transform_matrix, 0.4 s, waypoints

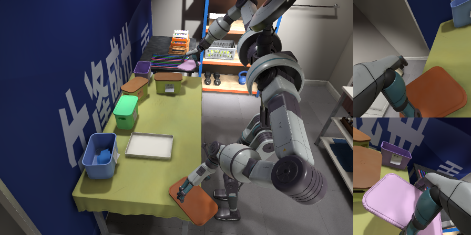R 419 -819 176, 3 4 -100, 89 -45 1, 119, tips 21 -19 148, 30 136 150, 6 135 152. L 332 436 99, 2 2 -100, -71 -71 -2, 119, tips 21 40 133, 30 -156 134, 6 -157 135. Base. Camera 384 1137 1125, 6 -78 -63, -100 -9 2
right matrix: 0.449 0.893 0.028 0.419 0.892 -0.449 0.041 -0.819 0.050 0.006 -0.999 0.176; gripper: 0.119; thumb: 0.021 -0.019 0.148; index: 0.030 0.136 0.150; middle: 0.006 0.135 0.152
left matrix: 0.709 -0.705 0.018 0.332 -0.705 -0.709 0.017 0.436 0.001 -0.025 -1.000 0.099; gripper: 0.119; thumb: 0.021 0.040 0.133; index: 0.030 -0.156 0.134; middle: 0.006 -0.157 0.135
base: 0.000 0.000 0.000

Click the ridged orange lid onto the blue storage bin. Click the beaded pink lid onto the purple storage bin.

right matrix: 0.319 0.948 0.015 0.500 0.947 -0.320 0.036 -0.785 0.039 0.002 -0.999 0.200; thumb: 0.020 -0.016 0.149; index: 0.029 0.129 0.153; middle: 0.006 0.131 0.153
left matrix: 0.709 -0.705 0.018 0.332 -0.705 -0.709 0.016 0.437 0.001 -0.024 -1.000 0.099; middle: 0.006 -0.156 0.135
